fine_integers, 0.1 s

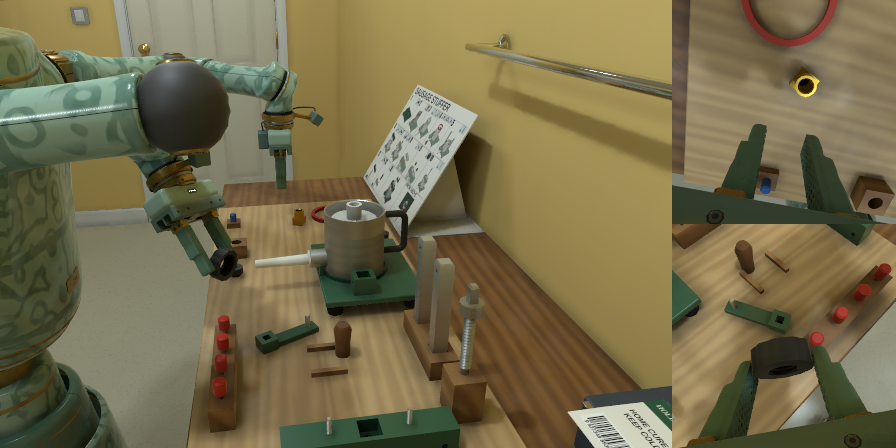R 403 -110 131, 43 -46 -78, -57 -81 16, 46. L 520 300 113, -1 0 -100, -1 -100 0, 30. Base. Camera 472 -819 485, 14 91 -39, 99 -15 -1
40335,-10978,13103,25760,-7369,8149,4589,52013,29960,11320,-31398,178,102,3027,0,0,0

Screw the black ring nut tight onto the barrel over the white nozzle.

40316,-7180,13344,24952,-3303,8735,3573,51973,29963,11367,-31407,178,93,3027,3,-4,-1
